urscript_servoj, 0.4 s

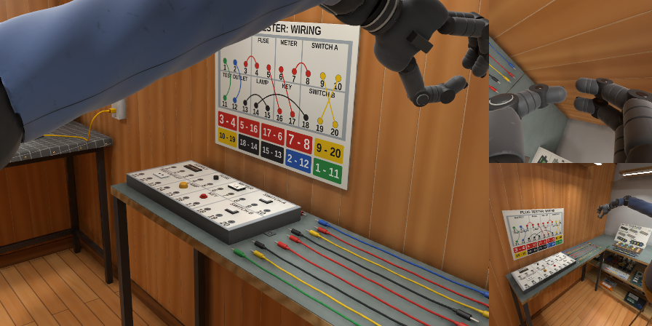R joints 23 58 -10 101 -40 -44 99, 929 -637 442, 85 -18 -49, 39 -40 83, 11, tips 0 -17 158, 15 16 160, -15 16 160. Torso joints 929. Base. Camera 244 -1148 546, 47 83 -30, 87 -49 1
servoj([0.4096, 1.0089, -0.1663, 1.7603, -0.6929, -0.7610, 1.7288])
rq_move(237)
set_thumb([0.000, -0.017, 0.158])
set_index([0.015, 0.016, 0.160])
set_middle([-0.015, 0.016, 0.160])
set_torso([0.929])
set_base([0.000, 0.000, 0.0000])

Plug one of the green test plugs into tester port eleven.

servoj([0.4019, 0.8775, -0.1755, 1.7564, -0.5444, -0.9769, 1.8332])
rq_move(238)
set_thumb([0.000, -0.018, 0.158])
set_base([0.000, 0.000, -0.0003])
